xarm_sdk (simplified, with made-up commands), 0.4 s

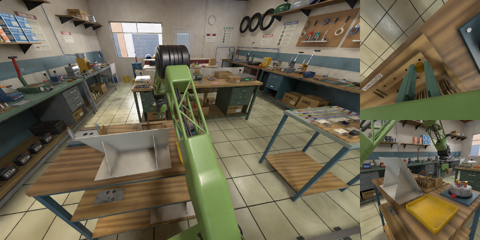R 925 -17 58, 0 0 -100, -61 -79 0, 19. Base. Head -22 32. Camera 24 162 623, 78 -31 -54, -37 -93 0
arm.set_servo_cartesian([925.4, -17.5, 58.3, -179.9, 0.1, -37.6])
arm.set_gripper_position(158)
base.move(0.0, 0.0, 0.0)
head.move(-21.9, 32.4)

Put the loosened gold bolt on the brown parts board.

arm.set_servo_cartesian([925.3, -17.2, 49.0, -179.9, 0.1, -43.1])
arm.set_gripper_position(4)
base.move(0.0, -0.1, 0.0)
